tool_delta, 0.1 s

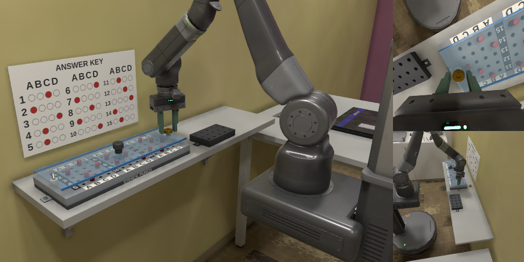R -93 427 1126, 0 100 0, -88 0 -47, 38. Base. Camera 498, 0 36 93, 100 -1 0

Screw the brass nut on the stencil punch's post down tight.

R501500500500500467500
